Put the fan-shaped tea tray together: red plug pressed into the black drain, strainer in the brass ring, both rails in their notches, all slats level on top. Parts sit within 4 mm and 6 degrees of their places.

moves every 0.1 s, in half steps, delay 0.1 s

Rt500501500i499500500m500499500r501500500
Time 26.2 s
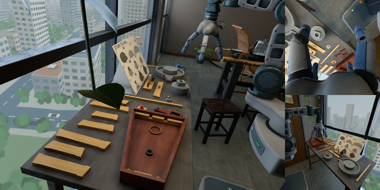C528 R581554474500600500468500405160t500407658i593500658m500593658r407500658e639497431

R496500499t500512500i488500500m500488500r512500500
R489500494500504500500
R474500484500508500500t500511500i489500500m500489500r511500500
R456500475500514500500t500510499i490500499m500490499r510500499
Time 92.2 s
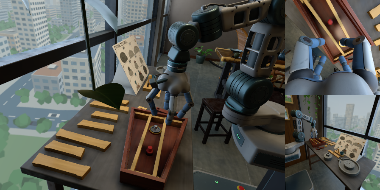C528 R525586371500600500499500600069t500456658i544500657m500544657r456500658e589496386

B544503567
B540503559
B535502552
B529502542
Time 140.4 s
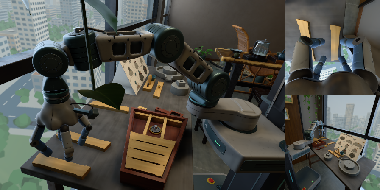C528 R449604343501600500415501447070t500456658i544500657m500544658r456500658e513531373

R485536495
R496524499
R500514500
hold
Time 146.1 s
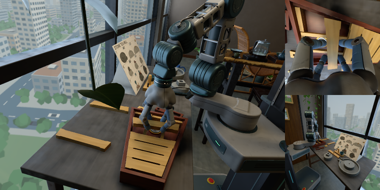C528 R522602382500600500421500439057t500463657i539500657m500538657r463500657e570496417

Rm502488496
R500500500m502488496
R500504500m502488496
R501508498m502488497
R503514499m502488497
R502518501m502488496
R500518500m502488496
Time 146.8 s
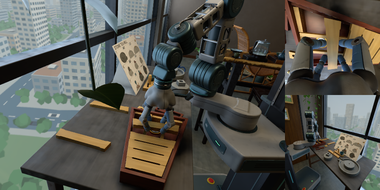C528 R522605382500600500421500439057t500463657i539500657m500538657r463500657e568496416

R498518499m502488496
R500514500m502488496e489504500
R500510500t500505499i491500498m502491498r509500498
Rt500502499i497500499m501497499r503500499
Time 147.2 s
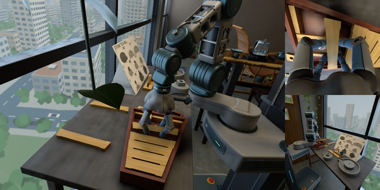C528 R522608382500600500421500439057t500463657i539500657m500538657r462500657e566497415

Rt500499500i501500500m500501500r499500500
Rt500497500i503500500m500503500r497500500
Rt500497500i503500500m500503500r497500500
hold
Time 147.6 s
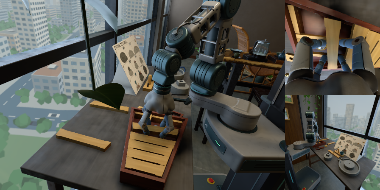C528 R522608382500600500421500439061t500460657i541500657m500541657r460500657e566497415

R499500502498500499500
R501496504485500501500t500499500r499500500
R501490504471500504500t500499500r499500500
R502488507462500505500t500499500
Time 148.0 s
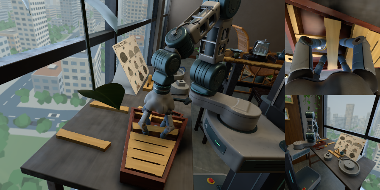C528 R522608382499600493421495439064t500459657i542500657m500542657r458500657e569497419

R501492503464500506500t500499500r499500500e524504545
R497496490478504503500m500501500e508504526
R494498481491508501500
R491500471497512501500
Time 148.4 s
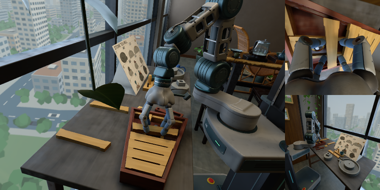C528 R521606381496596474420481443066t500458657i542500657m500542657r458500657e571497425

R492502474498514499500
R495500483500510500500
R496500492
R499500496500502500500r499500500
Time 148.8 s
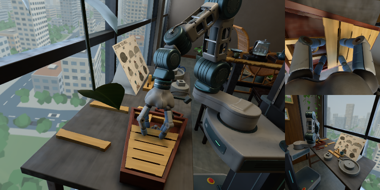C528 R520606376494596474416480449067t500457657i542500657m500543657r458500657e570497423

hold
hold
hold
hold
R500494500
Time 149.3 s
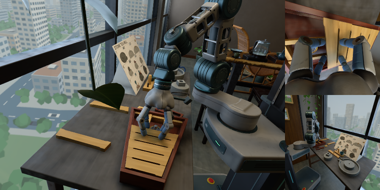C528 R520606376494596473416481450067t500457657i542500657m500543657r457500657e570497423

R500484500t500498500i502500500m500501500r499500500
R498470499509500499500
R497460501517502495500r499500500
R488470509524518492500
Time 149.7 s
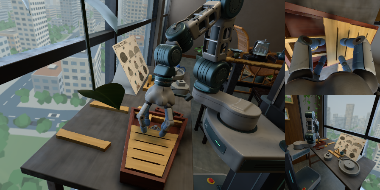C528 R520600376495598481414486450069t500456657i544500657m500544657r456500657e572497423

R477488523527538491500
R462500541526566488500
R450500556519590488500
R442500566512604491500
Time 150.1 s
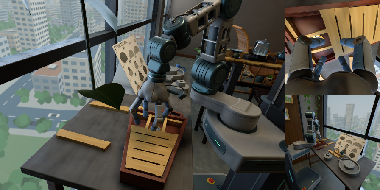C528 R512599385499600498400498490069t500455657i544500657m500544657r456500657e566497418

R441500570506608496500
R440500572503608499500
R440500572500610500500
R440502572499610502500e467512516
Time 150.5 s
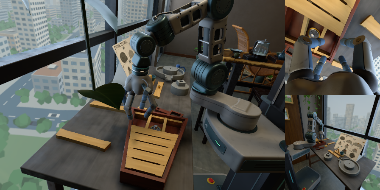C528 R499599400501600500424501565069t500455657i544500657m500544657r456500657e559499419

R441502570501608503500
R442500571502608501500
R441500570502610501500
R441500570502610501500
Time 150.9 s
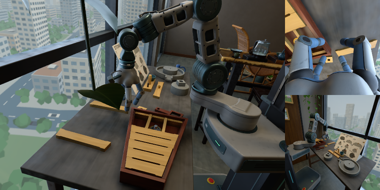C528 R487599415501600500495500600069t500455657i544500657m500544657r456500657e550501421

R441500570501608503500
R443502569501606503500
R446506566501600503500e454526522
R458522551500578500500
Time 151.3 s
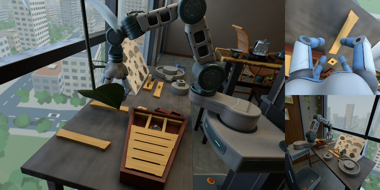C528 R474600429501600500567500575069t500455657i544500657m500544657r456500657e540506425

R471536534500554500500
R484540515501528503500
R494536504
R500524500
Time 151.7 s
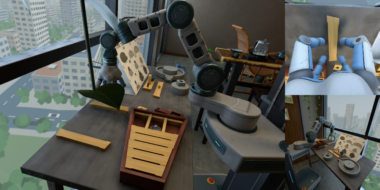C528 R470608434500600500583500555069t500455657i544500657m500544657r456500657e534510426

R501512498500500500500
hold
R502500501
hold
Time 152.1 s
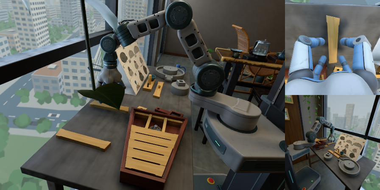C528 R470609434500600500583500555069t500455657i544500657m500544657r456500657e533510426

R500500500
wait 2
R502512501
R501524503
R501534503
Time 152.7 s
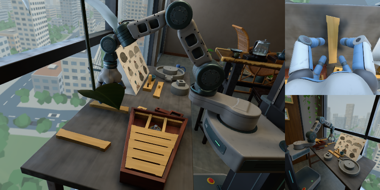C528 R470611434500600500583500555069t500455657i544500657m500544657r456500657e533511427

R502536501
R500530500
R500522500
hold
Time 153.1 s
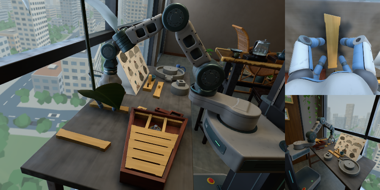C528 R470618434500600500583500555069t500455657i544500657m500544657r456500657e530513427

hold
R500500500
Rt500504500i496500500m500495500r505500500
hold
Rt500504500r505500500
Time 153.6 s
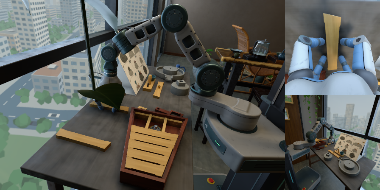C528 R470619434500600500583500555066t500457657i543500657m500542657r458500657e530513427

Rt500504500i496500500m500496500r505500500
Rt500504500i496500500m500501500r499500500
Rt500499500i500500501m500499500r501500500
Rt500502499i495500499m500494498r506500498
Rt500505498i491500497m500488496r512500496
Rt500508498i488500496m500486496r514500496
Rm500488497
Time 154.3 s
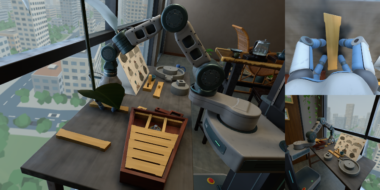C528 R470619434500600500583500555057t500462657i538500657m500538657r462500657e530513427

hold
hold
R500474500
R501448498500498500500
R506420494500488500500
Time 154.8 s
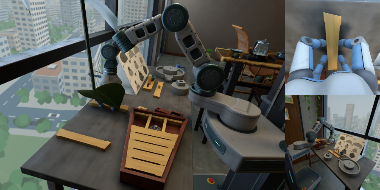C528 R470613434500600500583500556057t500462657i538500657m500538657r462500657e532511427

R517406489500472500500
R533416474500444500500
R550440461501416498500
R560470452501398498500e561476497
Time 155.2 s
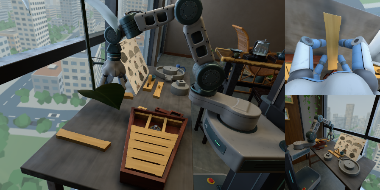C528 R477597429500600500556500583057t500462657i538500657m500538657r462500657e544504424

R563490449500390500500
R566500447498386499500
R565500445499386497500
R564500447501388498500
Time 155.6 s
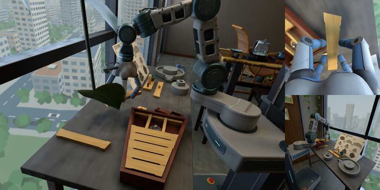C528 R491596418500600500477500597057t500462657i538500657m500538657r462500657e556500424

R565500449501388498500
R566500447501386498500
R566500447499386497500
R565500449499388497500
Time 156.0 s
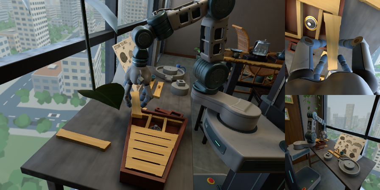C528 R505596407500600501412499548057t500462657i538500657m500538657r462500657e567497423

R563500449498388499500
R564498447498388499500
R561500450501392498500
R551512459501410498500
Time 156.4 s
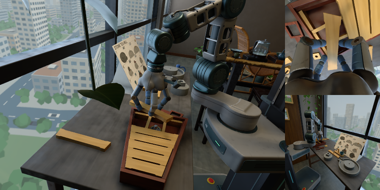C528 R519596396499600500405499468057t500462657i538500657m500538657r462500657e575496425

R539522468501432498500
R523526483499462497500
R509524493498486499500
R500518500
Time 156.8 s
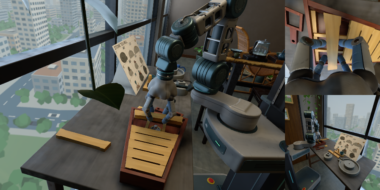C528 R524601392500600500421500439057t500462657i538500657m500538657r462500657e575496424

R500508500500500500500
R500502500
hold
hold
hold
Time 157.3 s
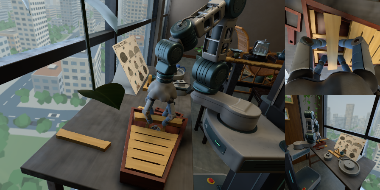C528 R524602392500600500421500439057t500462657i538500657m500538657r462500657e575496424

hold
R498504499
R496508499500498500500
R496514499
R498518499
R500520500
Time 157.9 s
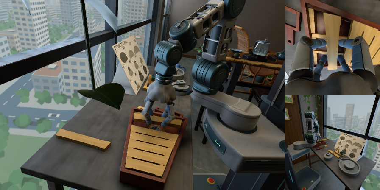C528 R523605391500600500421500438057t500462657i538500657m500538657r462500657e572497423

R500518500
R500514500m499488497
R500510500t500504499i492500498m499491498r509500498
Rt500501499i497500499m500497499r503500499
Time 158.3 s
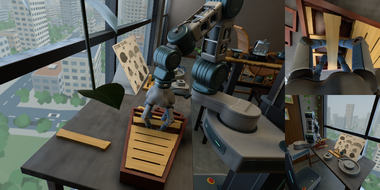C528 R523608391500600500421500438057t500462657i538500657m500538657r462500657e570497421

Rt500499500i501500500m500501500r499500500
Rt500497500i503500500m500503500r497500500
hold
R500502500
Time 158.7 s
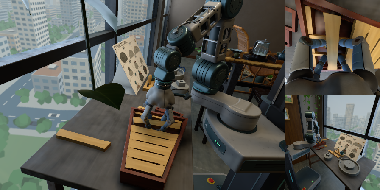C528 R523608391500600500421500438063t500459657i541500657m500541657r459500657e570497421

R500500500498500499500
R501496503485500501500
R501490504471500504500t500501500
R502488507464500506500
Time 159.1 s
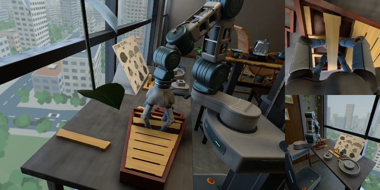C528 R524608391499599490421493439064t500459657i541500657m500541657r459500657e573497425

R501492504464502504500e522504540
R496496492476506502500t500499500i501500500m500501500r499500500
R494498481489510500500
R491500471497512501500
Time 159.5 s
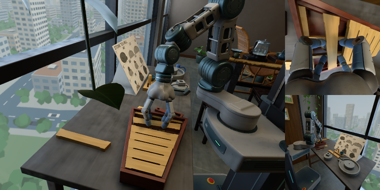C528 R523606390496596473419481444064t500458657i542500657m500542657r458500657e575497429

R492502474500512500500m500501500
R495500483500510500500
R495500490
hold
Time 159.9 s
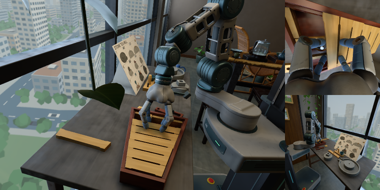C528 R522606386494596473416481450065t500458657i542500657m500542657r458500657e574497428

hold
Rt500500501
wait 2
R501482498502500501500
R499466497507500498500t500499500i501500500m500501500r498500500
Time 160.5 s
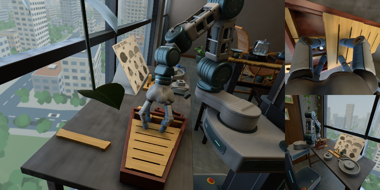C528 R522605386494596474416481450066t500458658i542500657m500542657r458500657e575497428

R492464497517498495500
R479474494525498494500
R443486486530500494500i501500500m500501500
R408496479528500493500t500499500
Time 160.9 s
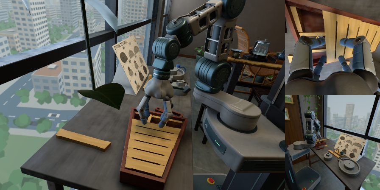C528 R516599385497599489416492447067t500457658i543500657m500543657r456500657e571497423

R375502474521502495500
R361502473514502497500i501500501
R355500473506502500500
R352502474502504501500e391552450
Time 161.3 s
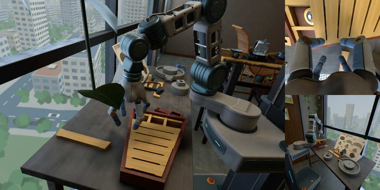C528 R489599379501600500415501447069t500456658i544500657m500544657r456500657e547504408

R354504475501504503500e392562452
R360508477501504503500
R384522479
R416536486499502504500
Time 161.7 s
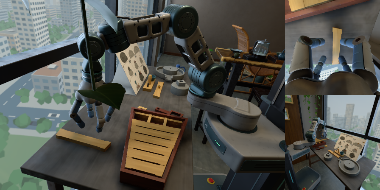C528 R461601373502600501414502449069t500456658i544500658m500544657r456500657e525517398

R453542494
R482538498
R496528501
R497514501
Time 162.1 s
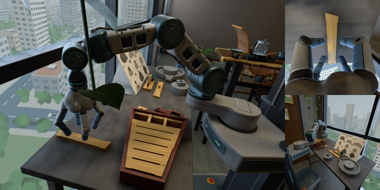C528 R454608372500600500413500450069t500456658i544500658m500544657r456500657e520523396

R499506502
hold
hold
hold
hold
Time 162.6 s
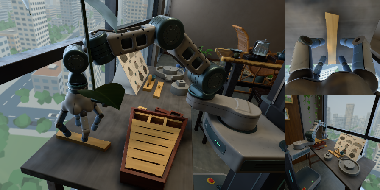C528 R454609373500600500413500450069t500456658i544500658m500544657r456500657e519523396

R499512502
R501524504
R501532503
R500534500
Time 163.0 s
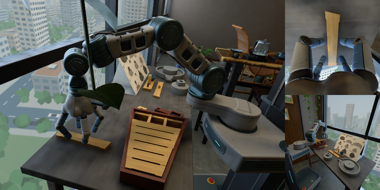C528 R454613373500600500413500450069t500456658i544500658m500544657r456500657e519524396

R500530500
R500522500
R500510500
hold
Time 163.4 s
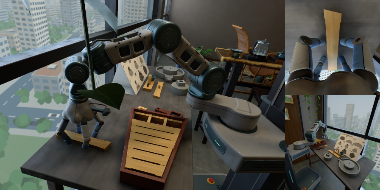C528 R454618373500600500413500450069t500456658i544500658m500544657r456500657e517526395

hold
Rt500505500i494500500m500496500r504500500
hold
Rt500505500i494500500m500496500r504500500
Rt500505500i494500500m500496500r504500500
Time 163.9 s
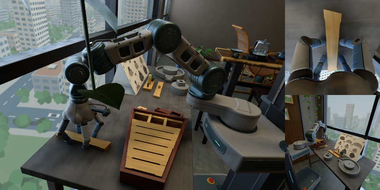C528 R454618373500600500413500450061t500460658i540500658m500540657r459500657e518526395

Rt500500499i499500499m500496500r501500500
Rt500502500i496500499m500498500r502500500
Rt500505498i491500497m500494498r507500498
Rt500509498i486500496m500490497r511500497
Rt500509497i486500495m500488496r513500496
hold
Ri487500496r511500497
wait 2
R500492500
R500480500
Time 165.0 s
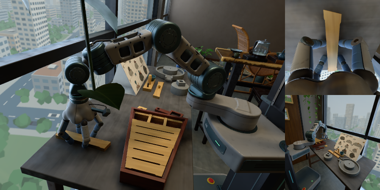C528 R454618373500600500413500450057t500462657i538500657m500538657r462500657e518526395

R502452501
R509424503
R534408512
R562412523
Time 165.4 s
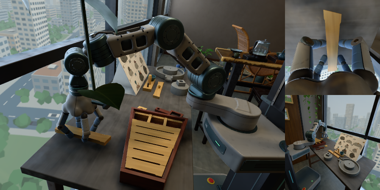C528 R456606373500600500413499450057t500462657i538500657m500538657r462500657e523519397

R595438537e584438550
R618468545501502498500
R630488552
R633498549
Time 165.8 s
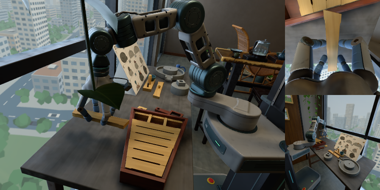C528 R476595382499600500413499451057t500462657i538500657m500538657r462500657e543505409

R635502549
R635500551
R633500550
R628504546
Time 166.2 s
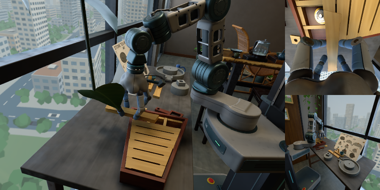C528 R504595392499600500413499451057t500462657i538500657m500538657r462500657e567498421

R605514538
R575524527501502498500
R541528515
R517524506
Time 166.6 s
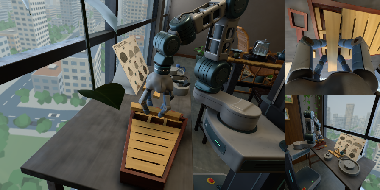C528 R524599400499600500413499451057t500462657i538500657m500538657r462500657e579496428

R504516501
R500508500
hold
R500500500
